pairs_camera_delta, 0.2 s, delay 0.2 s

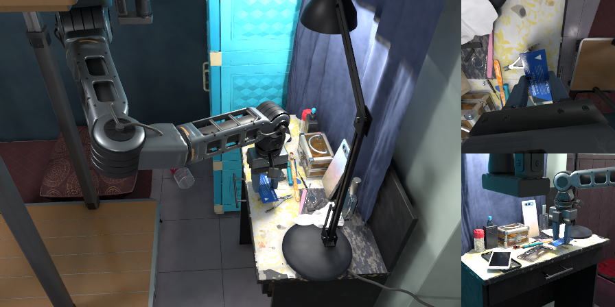R 93 84 1120, -1 73 68, -97 16 -18, 43. Camera 864, 1 -73 -68

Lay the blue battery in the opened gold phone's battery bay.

position x=+1 y=-33 z=+43 rotation rx=+0.1 ry=-3.0 rz=-2.6 grip=-3
